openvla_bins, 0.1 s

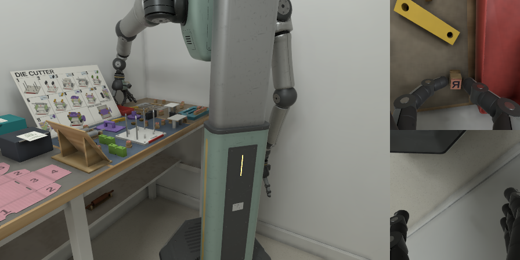R 375 328 1394, 3 93 36, -42 -32 85, 126, tips 0 -75 145, 23 74 147, 0 74 147, -23 74 147. L -459 -160 1477, -7 96 26, -61 16 -78, 19, tips 0 19 144, 23 -102 129, 0 -17 146, -23 -102 129. Base. Camera 1207, 2 -94 -34

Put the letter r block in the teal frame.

128 128 128 128 128 128 255 128 128 128 128 128 128 128 128 128 128 128 128 128 128 128 128 128 128 25 128 127 128 128 128 128 128 129 128 128 128 128 128 128 128
